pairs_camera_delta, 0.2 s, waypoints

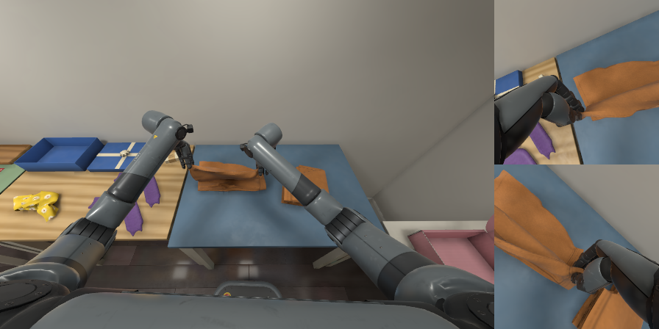R 59 37 730, 1 91 41, 1 -41 91, 0, tips 17 45 121, 24 57 125, 6 55 124, -13 49 121. L -240 0 697, 24 89 39, 19 36 -92, 0, tips 13 -42 123, 24 -50 125, 6 -53 126, -13 -48 121. Base. Head 2 50. Camera 1460, 0 -64 -77

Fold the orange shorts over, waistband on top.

R: position x=+2 y=+0 z=-3 rotation rx=+0.2 ry=-0.2 rz=-0.2 thumb thumb_x=+4 thumb_y=+24 thumb_z=-13 index index_x=-2 index_y=-18 index_z=-9 middle middle_x=+0 middle_y=-11 middle_z=-5 ring ring_x=+0 ring_y=+0 ring_z=+0 | L: position x=-2 y=-1 z=-7 rotation rx=+0.3 ry=-0.1 rz=+0.1 thumb thumb_x=+9 thumb_y=-35 thumb_z=-19 index index_x=-2 index_y=+19 index_z=-9 middle middle_x=+0 middle_y=+14 middle_z=-8 ring ring_x=+0 ring_y=+0 ring_z=+0 | base forward=+0 left=+0 turn_left=+0.0 | head pan=-0.3 tilt=-0.1
